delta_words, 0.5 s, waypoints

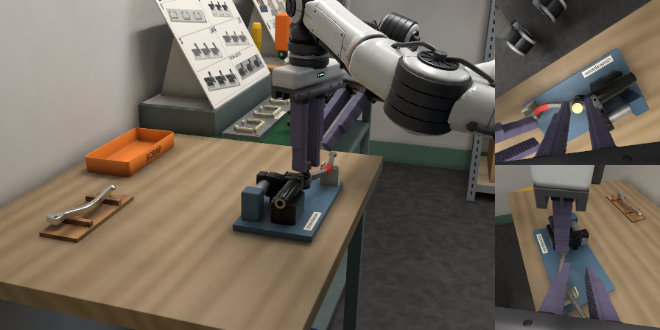R 133 353 1077, -58 67 -47, -63 0 78, 26. L 98 365 1000, 0 100 0, -68 0 -73, 26. Base. Camera 455, 0 35 94, 100 0 0

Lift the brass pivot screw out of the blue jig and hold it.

L right 1 down 1 tipaway 0 close 17 B500500500
